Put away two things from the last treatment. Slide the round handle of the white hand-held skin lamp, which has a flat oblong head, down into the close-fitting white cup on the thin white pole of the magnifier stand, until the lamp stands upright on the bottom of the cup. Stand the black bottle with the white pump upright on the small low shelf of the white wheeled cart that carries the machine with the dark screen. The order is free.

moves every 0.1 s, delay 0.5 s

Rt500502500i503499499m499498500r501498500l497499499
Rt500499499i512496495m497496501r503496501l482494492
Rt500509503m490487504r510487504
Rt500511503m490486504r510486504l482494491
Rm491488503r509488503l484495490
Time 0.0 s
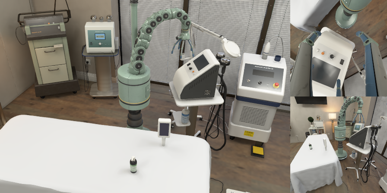C534 R591773833500600500531500595183t500400692i595469692m559581692r441581692l405469692e542683819

Rt500506501m494492501r506492501l486495490
Rt500505501m495493500r505493500l488496491
Rm496494500r504494500
Rt500504501m496494500r504494500
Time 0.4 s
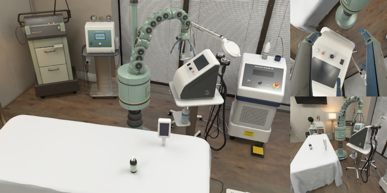C534 R591773833500600500531500595171t500405693i606466687m553572694r447572694l389464685e542683819

Rt500504500m496494499r504494499
Rt500505500m496495499r504495499
Rt500505500m496495499r504495499
Rt500506500m496495499r504495499
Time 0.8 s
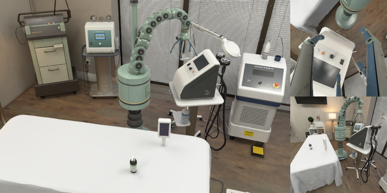C534 R591773833500600500531500595142t500415695i607465687m543560696r457560696l371458673e542683819

Rt500506500m496495499r504495499
R499501496500502501500t500506499m496495498r504495498
R499501489501504501500t500507499m497495498r503495498
R498502479503508502500t500508499m497495498r503495498
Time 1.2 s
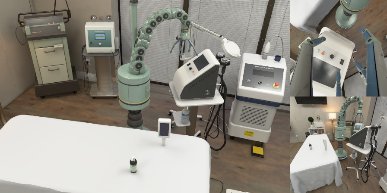C534 R591773833500600500531500595128t500421695i607465687m538553695r462553695l371458672e542683819

R495504469504512504500t500509499
R494505462505515505500t500510498
R494505458505517505500t500509498
R493505456505517504500t500508498
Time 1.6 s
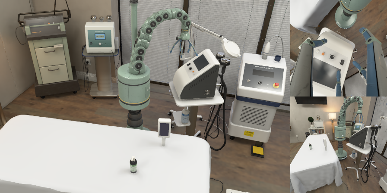C534 R590774832499600500533500595113t500428695i607465687m534547693r466547693l371458672e543683818

R492506456505517504500
R490507457504518504500
R490507457504518504500
R490506458504518503500
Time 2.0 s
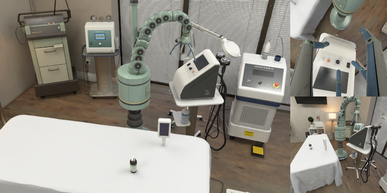C534 R588775816494599509553496585098t500442693i607465687m532543692r468543692l371458672e544682803

R490506458505518502500
R489506458504518502500
R488507459504518502500
R487508460504518502500
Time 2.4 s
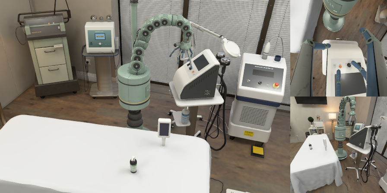C534 R584778798492598518573493568095t500446692i607465687m531543692r469543692l371458672e542683786

R487508460504518502500
R486508460504518501500
R485508460504518500500
R484508461504518500500
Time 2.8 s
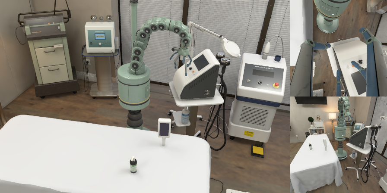C534 R580781781496596527589491545095t500446692i607465687m531543692r469543692l371458672e536685769

R484508462504518501500
R484509462504518501500
R483510462504518500500
R482510463503519499500
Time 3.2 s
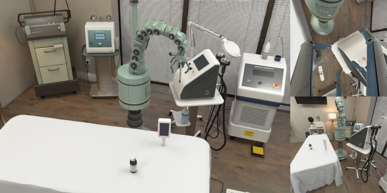C534 R575784766502594534597490522095t500446692i607465687m531543692r469543692l371458672e531688758

R481509464503519499500
R480509465503518499500
R480511464503518499500
R479511465503518499500
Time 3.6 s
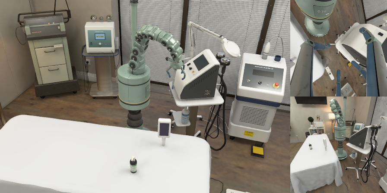C534 R568788748513591539599490491095t500446692i607465687m531543692r469543692l371458672e518694741

R479511465503518498500
R479512466503519498500
R479513466503519498500
R478514467503519498500
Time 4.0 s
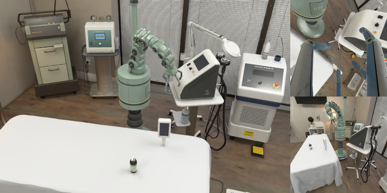C534 R561791734524589539594490467095t500446692i607465687m531543692r469543692l371458672e509697734

R478514467502518498500
R478515469502518497500
R478517470502518497500
R477519471503519497500
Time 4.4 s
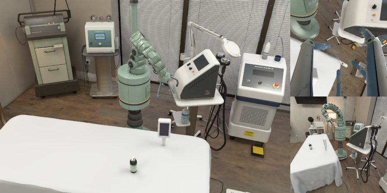C534 R553796719537586536581490442095t500446692i607465687m531543692r469543692l371458672e497704727

R478519472503519497500
R478520472502519497500
R479522473502518497500
R479523475503518497500e480516493
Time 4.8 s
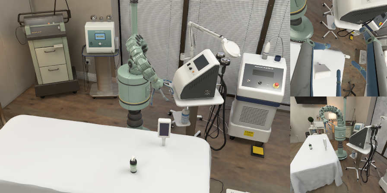C534 R544803703551582527559490420095t500446692i607465687m531543692r469543692l371458672e482713721

R481525477503518496500e480516491
R482525480503518496500e480518494
R484524482503517497500e483518498
R487522486503515497500e485516498
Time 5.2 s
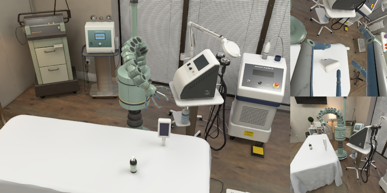C534 R535812690561578516534492406095t500446692i607465687m531543692r469543692l371458672e472723719

R489519489502513497500e486514498
R493514493502509498500e491509499
R495510495501506499500
R497505496
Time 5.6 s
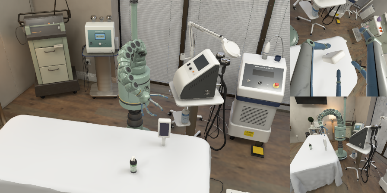C534 R528822680568573504509497400095t500446692i607465687m531543692r469543692l371458672e465731716

R499501499500502500500
R500500500500501500500
hold
hold
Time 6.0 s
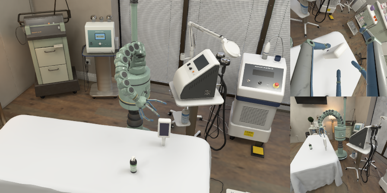C534 R525829676570571497495500400095t500446692i607465687m531543692r469543692l371458672e461736715

R504504500
R509511500
R515520499
R521529499499500500500e517519488
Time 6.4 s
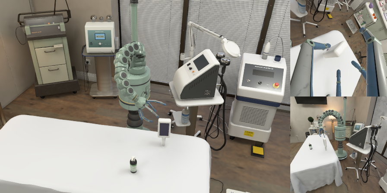C534 R524829676571571495493500400095t500446692i607465687m531543692r469543692l371458672e460736715

R524534499e520521487
R524534499e523524489
R521529499e521521492
R517523499e517516492
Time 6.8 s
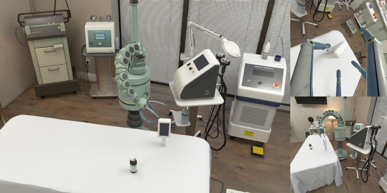C534 R527832676571571495493500400095t500446692i607465687m531543692r469543692l371458672e462738715

R512517499e512511494
R509513500
R506508500
hold
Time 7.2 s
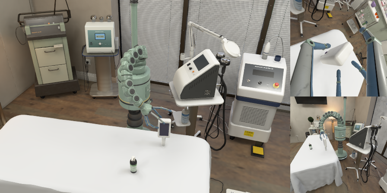C534 R538847675571570495494500400095t500446692i607465687m531543692r469543692l371458672e473750708

hold
Rt500503500m498498500r502498500
Rt500515501m493490501r507490501
Rt500508503m496494503r504494503
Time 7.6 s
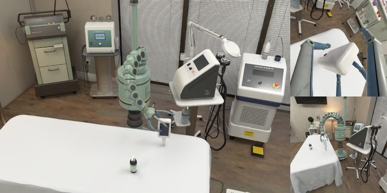C534 R542853675571571495493500400095t500446692i607465687m531543692r469543692l371458672e477754706

Rt500508503m496494503r504494503
Rt500510502m495494502r505494502
Rt500513501m494491501r506491501
Rt500515500m493490501r507490501
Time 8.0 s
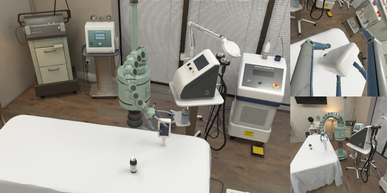C534 R542853675571571495493500400092t500448692i607465687m531542692r469542692l371458672e477754706

Rt500515499m493490500r507490500
Rt500516498m492489499r508489499
Rt500517497m491488498r509488498
Rt500518496
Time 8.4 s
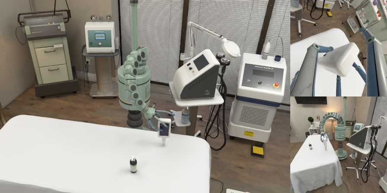C534 R542853675571571495493499400067t500463695i607465687m524533695r476533695l371458672e477754706

hold
hold
R500498500r507489497
R500494500m493488497r507489497
R500487500
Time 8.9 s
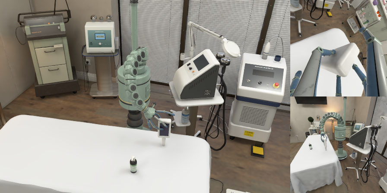C534 R542853675571571495493499400047t500474696i607465687m519526697r482525696l371458672e477754706

R500481500
R500476500
R500474500
R500479501
R500487501
